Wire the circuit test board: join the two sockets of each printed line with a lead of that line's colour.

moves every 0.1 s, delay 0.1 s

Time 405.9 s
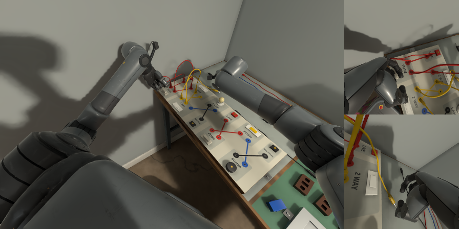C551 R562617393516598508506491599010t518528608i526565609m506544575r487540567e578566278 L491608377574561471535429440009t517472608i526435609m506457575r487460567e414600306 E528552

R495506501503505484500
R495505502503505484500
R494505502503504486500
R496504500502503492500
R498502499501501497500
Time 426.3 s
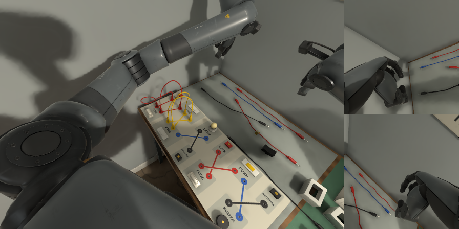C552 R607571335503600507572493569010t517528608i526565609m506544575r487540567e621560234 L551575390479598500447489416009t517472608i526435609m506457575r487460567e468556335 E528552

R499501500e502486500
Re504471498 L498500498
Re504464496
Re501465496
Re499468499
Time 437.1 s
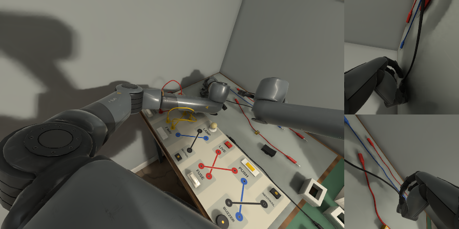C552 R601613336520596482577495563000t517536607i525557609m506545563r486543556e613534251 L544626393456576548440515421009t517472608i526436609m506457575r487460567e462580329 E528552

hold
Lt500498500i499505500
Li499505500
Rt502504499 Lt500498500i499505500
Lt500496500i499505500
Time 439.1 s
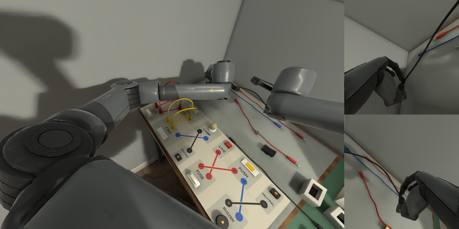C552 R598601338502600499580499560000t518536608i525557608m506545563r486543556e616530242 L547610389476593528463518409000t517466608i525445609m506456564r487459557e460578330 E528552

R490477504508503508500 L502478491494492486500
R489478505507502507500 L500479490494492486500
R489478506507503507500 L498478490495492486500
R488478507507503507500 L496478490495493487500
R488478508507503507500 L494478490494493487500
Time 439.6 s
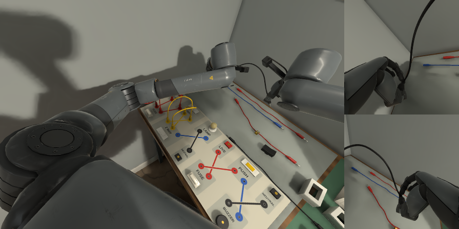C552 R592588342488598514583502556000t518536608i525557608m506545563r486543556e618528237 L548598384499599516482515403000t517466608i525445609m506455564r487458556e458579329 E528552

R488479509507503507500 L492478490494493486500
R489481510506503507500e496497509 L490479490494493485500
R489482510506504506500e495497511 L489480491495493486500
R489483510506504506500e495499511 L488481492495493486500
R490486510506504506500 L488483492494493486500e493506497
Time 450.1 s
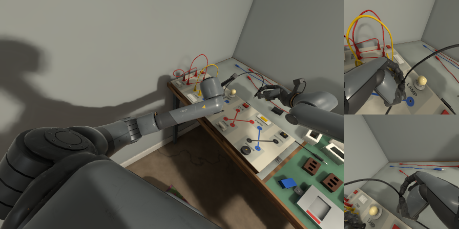C551 R604607371432556547564514576000t517536607i525557609m506545563r486543556e620548245 L564618377566574509527488404000t516466609i525446610m506455563r486457556e459605314 E528552

hold
Lr500500501
L500501501t503488494i499509494m500500502r500501502
L500499501t502495497i500501497m500501507r500502506
L500498500500500502500t502502499i501494499r500501506
L500497500500500504500t502503499i501493500m500502508r500501506
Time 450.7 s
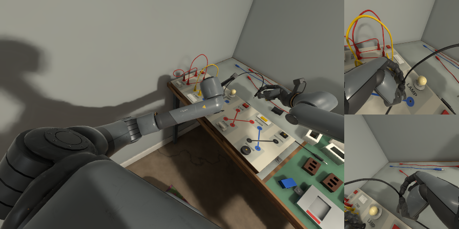C551 R604607371432556547564514576000t517536607i525557609m506545563r486543556e620548245 L564618378566574509527488404000t516466609i525446609m506456565r487458558e459605314 E528552

L501496500500500508500t501504499i501493500m500500506r500501505
L501495500499500513500i500497500r500501504
L501494500499500515500t500501500m500499502
L502494499499500516500
L502494499499500516500
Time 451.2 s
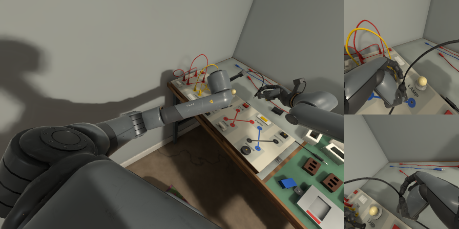C551 R604607371432556547564514576000t517536607i525557609m506545563r486543556e620548245 L564615378552585508529492405006t517469607i525438609m506456574r487460566e465600318 E528552

L501494499499500516500
L501495499499500516500
L501495499499500516500
L501496500500500511500
hold
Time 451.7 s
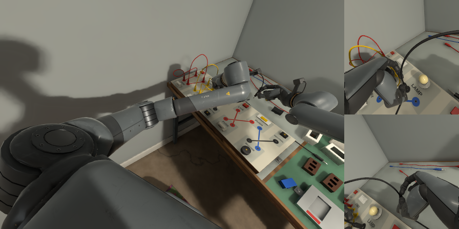C551 R604607371432556547564514576000t517536607i525557609m506545563r486543556e620548245 L564612377524597506530499405006t517469607i525438609m506456575r487460566e477591323 E528552

hold
hold
L500502501t500495500i500504500
L501503501500500499500i500505500e498497502
L501503500t500495500i500505500
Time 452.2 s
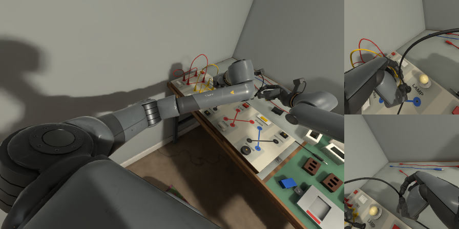C551 R604607371432556547564514576000t517536607i525557609m506545563r486543556e620548245 L564612377520598506530500405004t517468608i525439609m506456575r487460566e478590323 E528552

Li500505500
Lt500498500i500505500
Lt500497500i500505500
L501503500t500496500i500505500
L500505500t500496500i500505499
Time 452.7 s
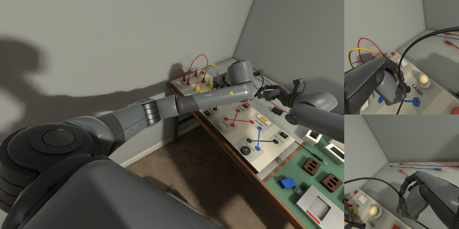C551 R604608371432556547564514576000t517536607i525557609m506545563r486543556e620549245 L564613377521598506530500405000t517463608i524447609m506456575r487460567e478590323 E528552

L500508500t500496500i500505499
L500511500t500500499i500501499
L500513500t501491495i499509494m500500499r500500499
L500516501t503482489i499517487m500500497r500500497
L500517501t504476485i498522482
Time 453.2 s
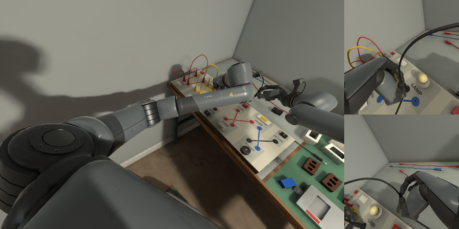C551 R604607372432556547564514576000t517536607i525557609m506545563r486543556e620549246 L565614378522597507530500405000t517462607i524449608m506456574r487460566e478591323 E528552

L500516500m500500497r500500497
Lm500500497r500500497
R502503501 L501516500m500500497r500500497
Lm500500497r500500497
R501503502500500501500 Lm500500497r500500497
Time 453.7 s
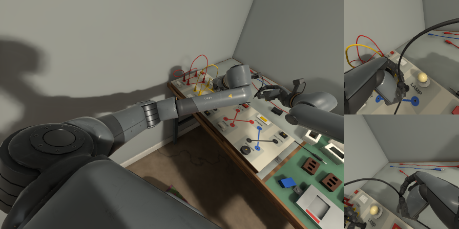C551 R605607371432556547564514576000t517536607i525557609m506545563r486543556e621549246 L565615378522597508530501405000t517461606i524450608m506456569r487460561e478591323 E528552

Lm500500497
Lm500500497r500499498
L501514501t504477487i498521484
L501507501t503484492i499513490m500500501r500500501
L501498500t501499499i500498498m500500506r500501506
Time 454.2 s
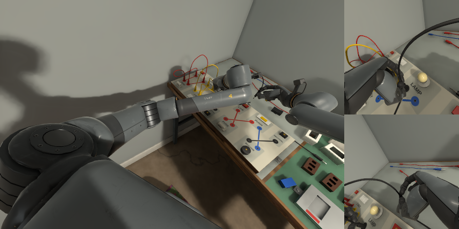C551 R605607372431556547563514576000t517536607i525557609m506545563r486543556e621548246 L565615378522597508530501405000t517461606i524450608m506456565r487459558e478591323 E528552

L498486500499502500500t500510502i501487501m500500509r500500507
L494472500500503498500t500512501i501485501m500500507r500500506
R496498498500501499500 L487459500501503496500t500512501m500500504r500500504e487491510
R495495498501502498500 L483454499501504494500t500505500i500496500e484491511
R493495498501504498500 L479453500500506494500t500501500
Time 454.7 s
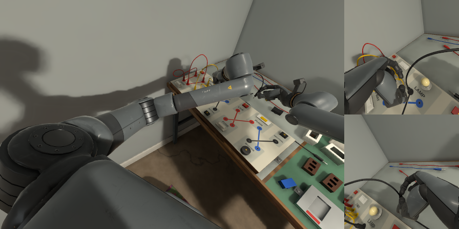C551 R604607371432556547564514576000t517536607i525557609m506545563r486543556e620550244 L562604377525597506527499404009t517472607i526435609m506456574r487460566e475589325 E528552

R488495498500505499500 L474456501500507493500t500499500i500501500
R479495495500506498500 L467461502500507492500
R468494493501506498500t502504498m500500501 L459470503499508491500
R458495490501507498500t502505498i499494496 L453485503499510490500
R451496489500508498500t502506498 L450501504498510490500e451519486
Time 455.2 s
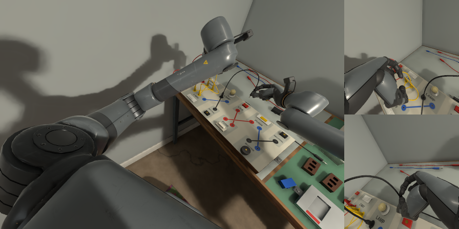C551 R594604369439558553571512569000t518536607i525557609m506545563r486543556e621563238 L546581378539592502514496401010t517472607i526436609m506456575r487460567e460589328 E528552

R449497488499508498500t502507497i500492495 L452516505497510490500e451522479
R450497487499507499500t502509496 L456527505497510490500
R453498487499506500500t502510495i499491494 L460536504497509491500
R457499488498507500500t502511495i499490494 L465540503496509491500
R460503487496508500500t502509496i499491495e488509519 L470542504495510490500
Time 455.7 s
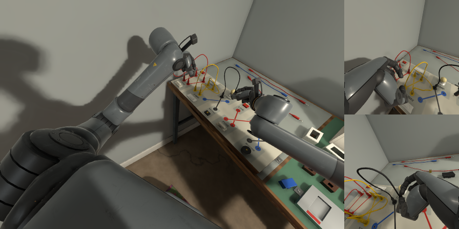C551 R568601362448560561581511558000t518536608i525557608m506545564r486543556e618574240 L522589380555583489494491401010t517472607i526436609m506456575r487460567e436602314 E528552

R464507489496508500500t502508496i499492495e487507520 L475539504494510489500
R475514492495508500500t502507497i500493496 L484526502494507492500
R487518495495506500500t501506497i499494496m500500499 L494511501496504495500
R495514498497503500500t501505498i499495497 L500504500
hold
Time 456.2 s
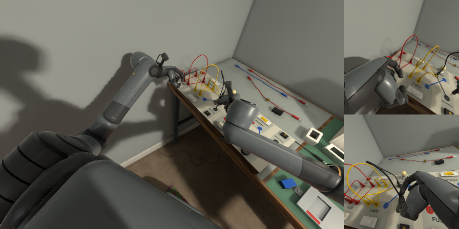C551 R553607357457565562588515545000t518536608i525557608m506545563r486543556e611580248 L511605380565571473477484404010t517472607i526436609m506456575r487460567e428608302 E528552

hold
R500501499500500500500
R499501500 L499501500
hold
hold
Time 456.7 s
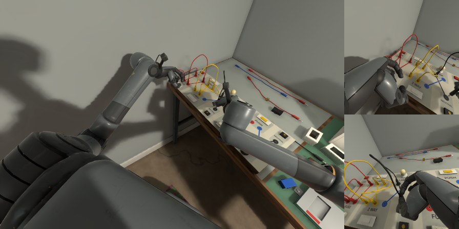C551 R552608357458566562589515544000t518536608i525557608m506545563r486543556e610581249 L511605380565571473477484404010t517472607i526436609m506456575r487460567e428608302 E528552

hold
R499503498503500497500t501506497i499494496m500500501
R498505496505500494500
R499508497504500495500
R501508499
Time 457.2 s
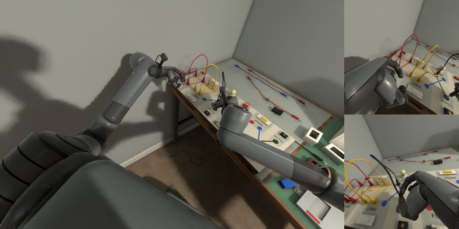C551 R552609356461565565589508544000t518536608i525557608m506545564r486543556e609582249 L510605380565571473477484404010t517472607i526436609m506456575r487460567e428608302 E528552

R502508499
R503506499
R502505500
R501504500498500499500
R500503499493500495500e500489511
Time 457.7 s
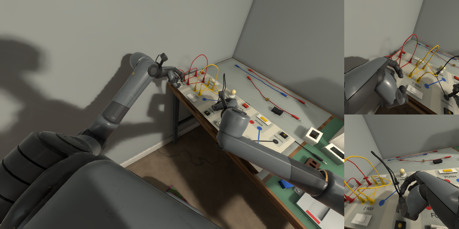C551 R552612356462565566589507544000t518536608i525557608m506545564r486543556e609584247 L510605380565571473477484404010t517472607i526436609m506456575r487460567e428608302 E528552

R500501499488500491500
R500500499491500493500
hold
hold
hold
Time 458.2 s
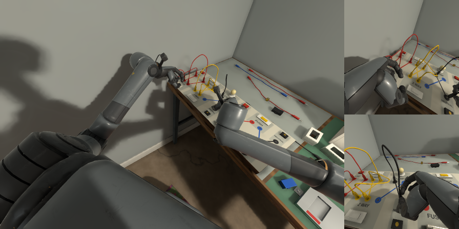C551 R553613355469576557590504544000t518536608i525557608m506545564r486543556e609579252 L510605380565571473477484404010t517472607i526436609m506456575r487460567e428608302 E528552

L501501500
R500501500
hold
R500501501 L499501500
hold
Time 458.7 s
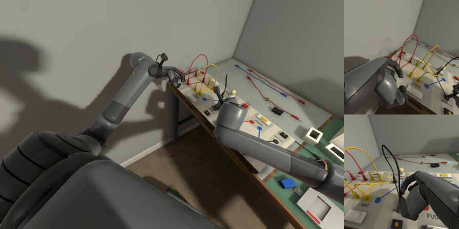C551 R553613355469576557590504544000t518536608i525557608m506545564r486543556e609580252 L511605380565571473477484404010t517472607i526436609m506456575r487460567e428608302 E528552

hold
hold
hold
R500503500501500501500t502510495i500491495
R500504500502500501500t502512494i499490494
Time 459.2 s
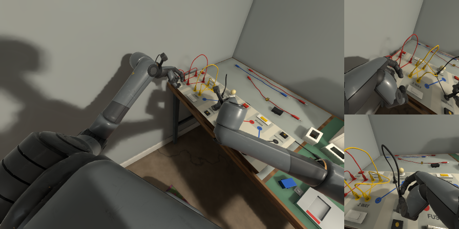C551 R553613356468576557590505544000t518536608i525557608m506545564r486543556e608580253 L510605381565571473477484404010t517472607i526436609m506456575r487460567e428608302 E528552

R501506500501500501500t502513493i499488493
R501507500t503516491i499486491
Rt504518490i499484489 L501501500
R500504500t504520488i499482487
Rt504522486i498480485
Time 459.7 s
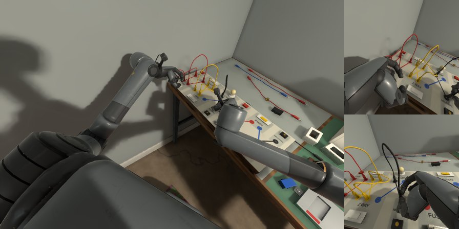C551 R553614356467574558590505544000t518536608i525557608m506545564r486543556e609581252 L510605381565571473477484404010t517472607i526436609m506456575r487460567e428608302 E528552

Rt505524484i498478483 L500501500
Rt504519489i499483488
R501502500t501507497i499494497
Rt500499500i500501500
R500501500498500499500t500498500
